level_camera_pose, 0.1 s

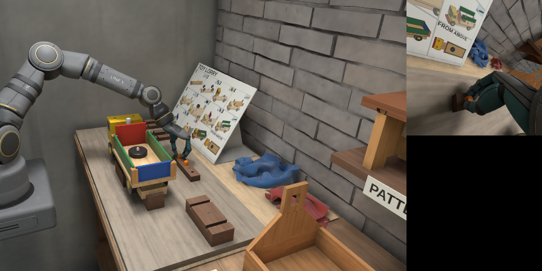R -47 522 1008, 0 100 0, 95 0 -31, 11, tips 13 25 105, 21 47 106, 5 50 105. Camera 576, 2 41 91, 100 -6 0
R488631502500600500595500469011t500500500i500500500m500500500

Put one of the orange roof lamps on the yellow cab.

R488630502500600500595500469000t501507499i499500499m500497499
